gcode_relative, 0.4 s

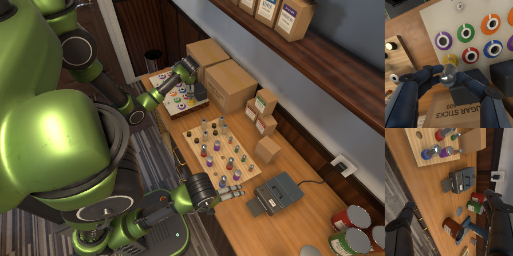R 362 -248 207, 68 -7 -73, 73 -8 68, 126, tips 0 -75 146, 12 74 147, -12 74 147. L 523 379 147, -2 -6 -100, 39 92 -6, 23, tips 0 21 144, 12 -18 146, -12 -20 145. Base. Camera 160 -416 996, 25 53 -81, 90 -44 -2

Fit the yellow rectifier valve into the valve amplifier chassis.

T1 G91 G1 X-0.3 Y-0.2 Z0.1
T2 G91 G1 X0.1 Y-0.3 Z2.9 A0.0 B0.0 C0.0 S32.0
T2 M100 (thumb) 0.0 25.9 8.9
T2 M100 (index) 0.0 -21.5 6.7
T2 M100 (middle) 0.0 -21.7 6.4
